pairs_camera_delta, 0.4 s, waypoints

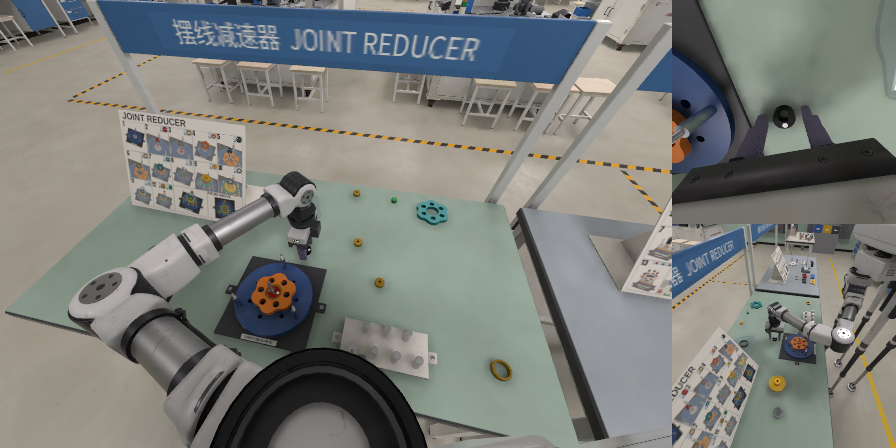R -87 70 743, 0 66 75, 20 -74 65, 47. Base. Head -9 49. Camera 1420, 0 -66 -75

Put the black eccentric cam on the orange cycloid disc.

position x=+0 y=+0 z=+0 grip=-47
